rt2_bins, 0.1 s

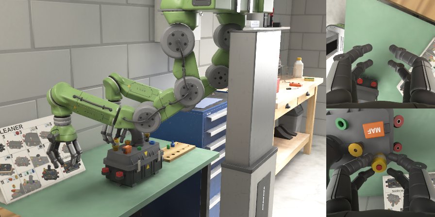R 467 92 973, 2 -1 -100, 8 100 -1, 27, tips 19 -21 146, 18 21 146, -18 21 147, -18 -21 146. L 422 410 978, 0 -1 -100, 95 31 0, 32, tips 18 24 146, 18 -24 147, -18 -24 147, -18 24 147. Base. Camera -581 1256 1480, 55 -80 -23, -83 -56 1

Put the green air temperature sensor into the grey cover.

0 128 128 137 128 128 128 201 128 128 128 128 128 128 128 128 128 128 128 128 128 128 128 128 128 128 190 128 128 128 128 128 128 128 128 128 128 128 128 128 128 128
